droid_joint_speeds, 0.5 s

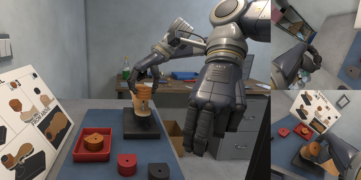R joints 22 79 -73 111 47 -103 73, 460 -35 1065, 0 0 -100, 100 3 0, 50, tips 15 15 124, 24 79 125, 6 80 125, -10 42 56, -22 41 51. L joints 61 100 -81 123 70 -109 114, 404 293 1079, 0 0 -100, -53 -85 0, 31, tips 14 -24 124, 24 -69 125, 7 -70 125, -10 -43 56, -22 -42 51. Torso joints 611. Base. Camera 538 547 1252, -8 -95 -31, -100 7 4

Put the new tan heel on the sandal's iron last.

[0.02, -0.03, -0.09, 0.01, -0.05, 0.05, 0.05, 0.63, 0.000, 0.000, 0.000, 0.000, 0.000, 0.000, 0.000, 0.000, 0.000, 0.000, 0.000, 0.000, 0.000, 0.000, 0.000, 0.00, 0.00, 0.00, 0.00, 0.00, 0.00, 0.00, 0.83, 0.000, 0.000, 0.000, 0.000, 0.000, 0.000, 0.000, 0.000, 0.000, 0.000, 0.000, 0.000, 0.000, 0.000, 0.000, 0.000, 0.000, 0.000, 0.000]
